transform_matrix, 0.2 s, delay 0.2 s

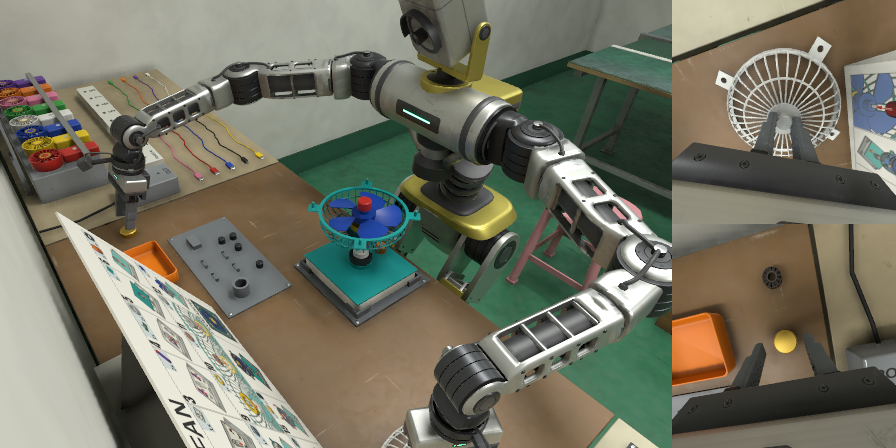R 624 -394 48, 29 0 -96, 1 -100 0, 54. L 465 438 50, 0 0 -100, 87 -49 0, 21. Base. Camera 780 585 718, -49 -61 -62, -79 61 2
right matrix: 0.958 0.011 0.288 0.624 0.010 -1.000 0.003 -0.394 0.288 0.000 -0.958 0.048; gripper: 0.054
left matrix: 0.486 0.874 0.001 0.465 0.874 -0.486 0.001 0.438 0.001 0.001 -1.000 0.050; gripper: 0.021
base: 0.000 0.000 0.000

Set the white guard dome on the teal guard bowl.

left matrix: 0.471 0.882 0.001 0.462 0.882 -0.471 0.000 0.433 0.001 0.001 -1.000 0.067; gripper: 0.000
